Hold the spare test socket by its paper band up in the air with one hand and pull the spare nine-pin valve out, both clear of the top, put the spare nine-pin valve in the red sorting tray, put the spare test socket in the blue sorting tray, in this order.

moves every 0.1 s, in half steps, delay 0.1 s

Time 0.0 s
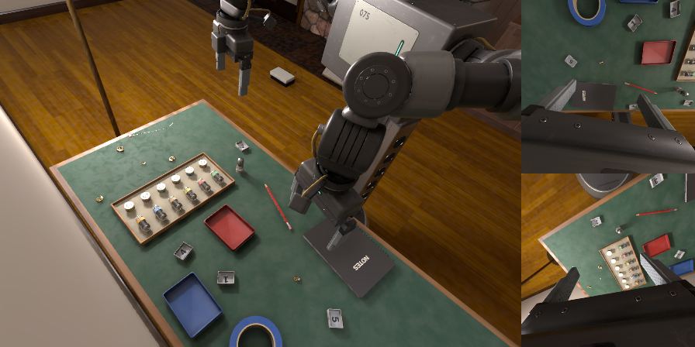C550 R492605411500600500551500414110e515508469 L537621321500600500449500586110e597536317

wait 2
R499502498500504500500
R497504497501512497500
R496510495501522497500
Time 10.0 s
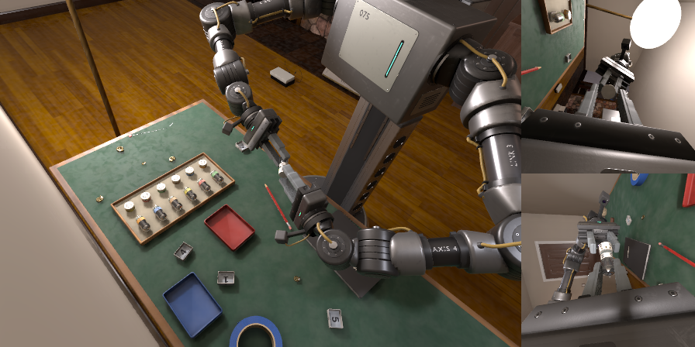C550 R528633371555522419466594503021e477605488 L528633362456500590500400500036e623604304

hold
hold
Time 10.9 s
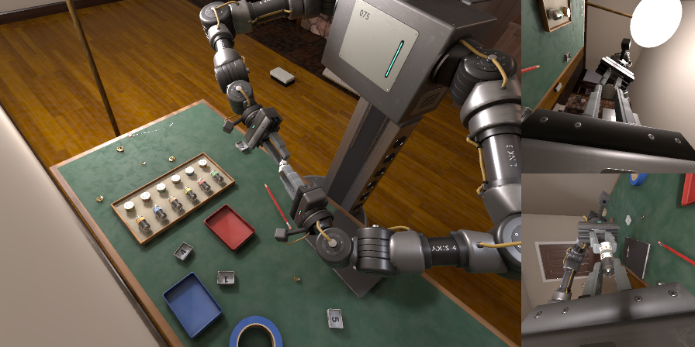C550 R529633372554522419466594503021e476605489 L528633364457500590500400500024e623604304

R503500533
R503500547
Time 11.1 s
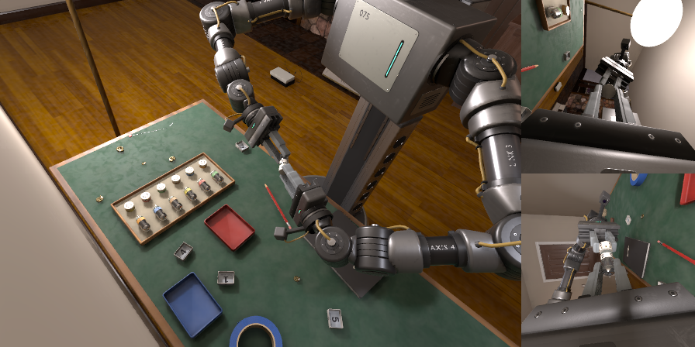C550 R529633374554522419466594503021e476605491 L528633364458499591500400499024e623604304

R505500559
R503500558
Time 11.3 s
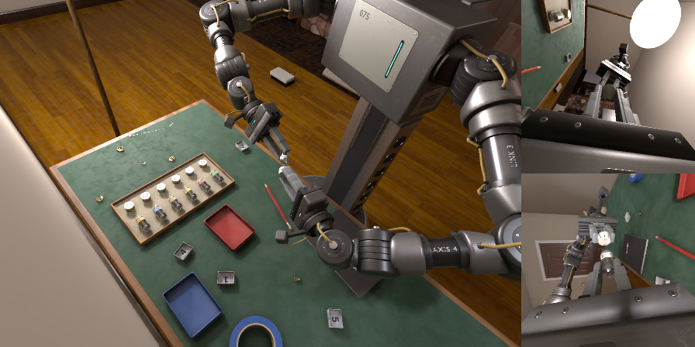C550 R529633379555522419466594503021e476605494 L528633362456500590500400500024e623604304

R503500554
R503500535
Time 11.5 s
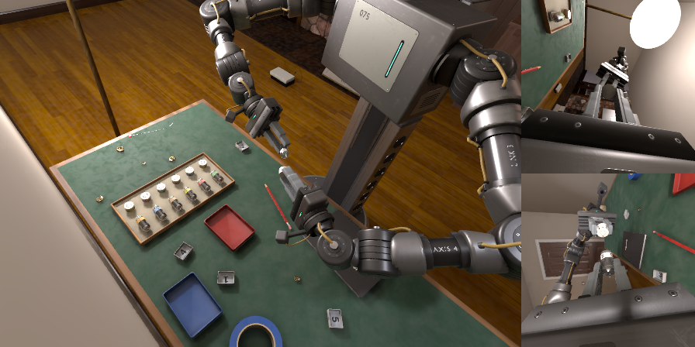C550 R529633384555522419466594503021e475605499 L528633362456500590500400500024e623604304

hold
L500500500
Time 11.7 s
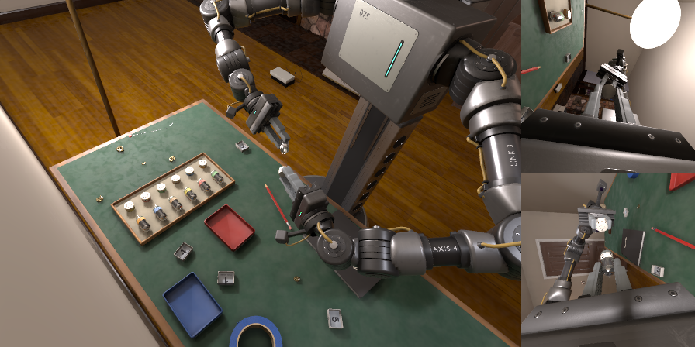C550 R530633387555522419466594502021e475605503 L528633362456500590500400500024e623604304

hold
hold
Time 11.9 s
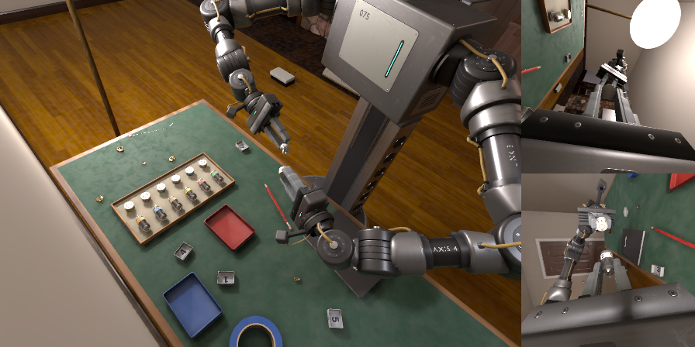C550 R530633387555522419466594502021e475605503 L528633362456500590500400500024e623604304

R485502480503502514500 L480504479485498499500
R472506461506506530500 L463508458472496497500
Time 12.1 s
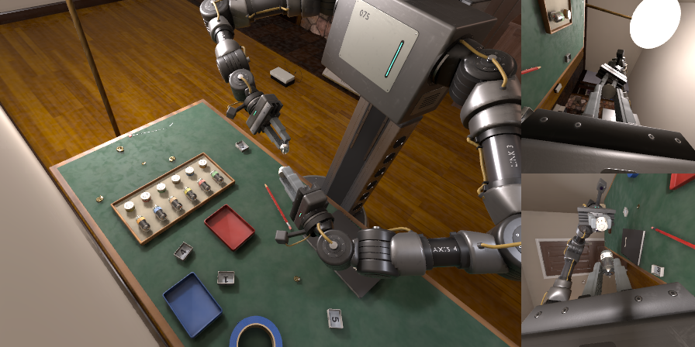C550 R529634386554523419464593503021e475604502 L527634362456502590500400502024e623604303

R462510443509508539500e491444442 L448508439461494498500
R460514442509508541500e494442439 L444512434457494497500
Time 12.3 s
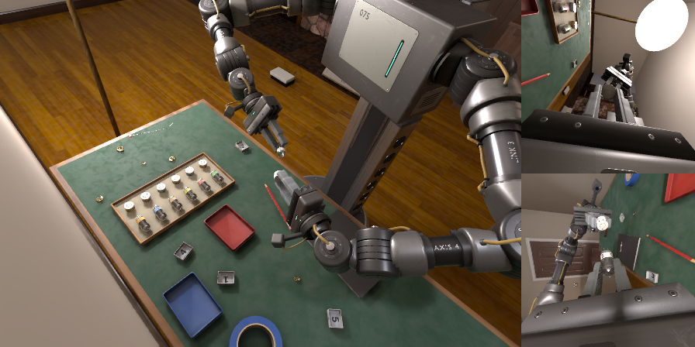C550 R527634383550530419456590505021e474602500 L523634358455510589499401511024e621601303

R458514442509508541500e498444437 L444510434457494497500
R459516446508508542500e503450438 L444510434456494496500
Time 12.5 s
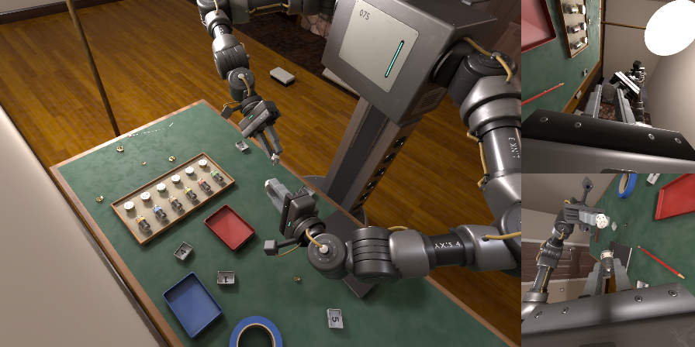C550 R523636377544538419445583509021e474597494 L518635351453522586498403524024e617596303

R459520446508510542500e508458434 L444510434456494496500
R459524446508510542500 L446512432455494498500
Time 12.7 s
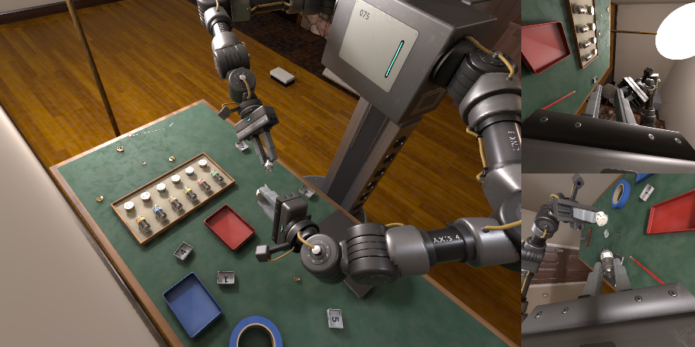C550 R519637372537546419434574512021e474592488 L513636345452534581497407537024e612590303

R459526446509508541500 L446514432457494497500
R460528448509508541500 L446514432457494497500
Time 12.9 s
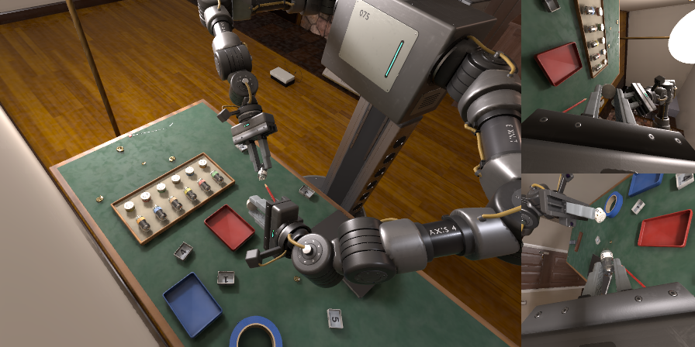C550 R515639367527552419425565516021e475589482 L508638339451545575496413550024e607584303

R462532449509508541500 L446512434456494496500e438444523
R463538453508510542500 L448512433456494496500
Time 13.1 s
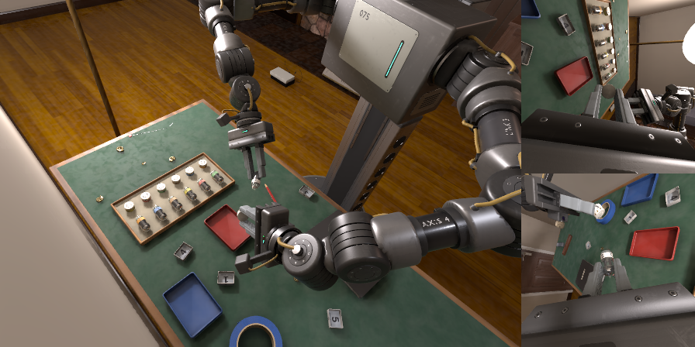C550 R510643360516559421416551520021e478585473 L502639331450558565493423563024e598578306

R465542457508510542500 L449514435457494497500
R466544461508508542500 L451514436457494497500
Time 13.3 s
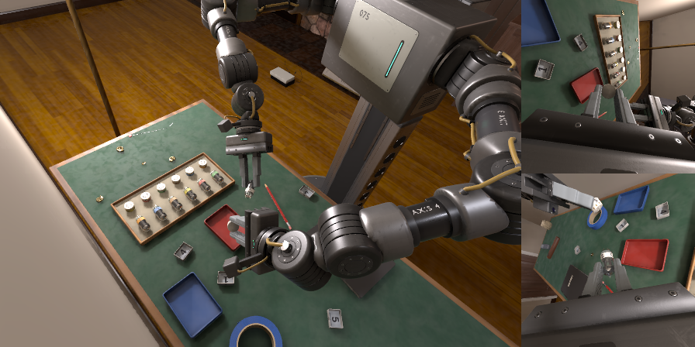C550 R508646357508561421412542523021e479584469 L498640326450564558492430571024e595575307

R466548463508508542500 L454516439457494497500
R470552468509508541500 L457514441457494497500
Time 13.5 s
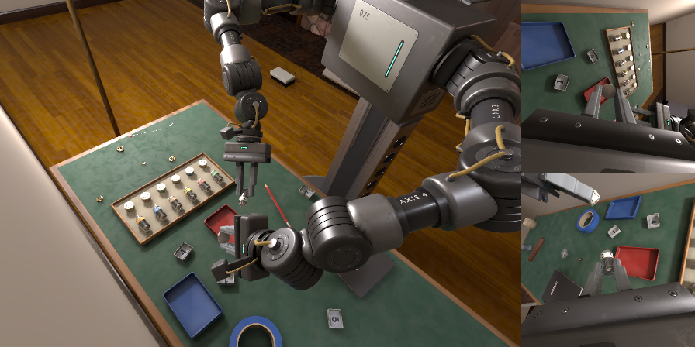C550 R504650353498564423408529526021e482584463 L493641320449572547490440580024e590572310

R474560473509510541500 L458518444457494497500
R477562476506508538500 L459516446457494497500
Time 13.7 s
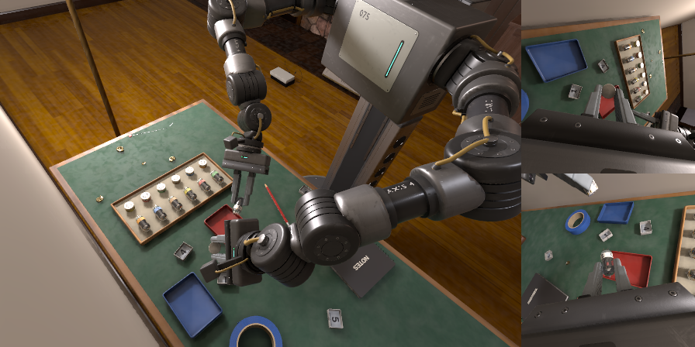C550 R502655350487565425406516529021e485585458 L489643314449578536488452587024e585570313

R484562482504506526500 L462518449457494497500
R490556489503504514500e525530473 L465518453457494497500
